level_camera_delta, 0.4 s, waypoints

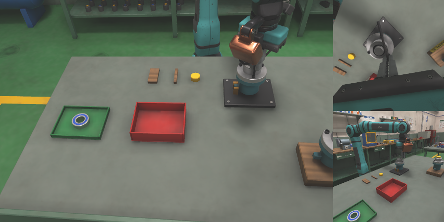R 208 519 645, -1 100 -1, 76 0 -65, 4. Camera 662, -5 73 68, 100 7 0

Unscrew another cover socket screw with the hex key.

R502501497501615500496
